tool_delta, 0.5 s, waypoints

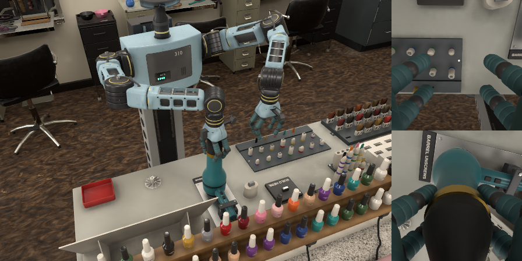R 40 727 817, 0 100 0, 56 0 -83, 37, tips 19 -26 130, 19 27 131, -19 27 131, -19 -26 130. L 233 703 905, 0 100 0, -94 0 -35, 52, tips 19 34 131, 19 -34 131, -19 -34 131, -19 34 131. Base. Camera 929, -2 61 79, 100 4 0

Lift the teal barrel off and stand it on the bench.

R500499430499500521485t499520494i501468487m501469487r501529488 L500500500500500500501t500500500i500500500m500500500r500500500 B500500500
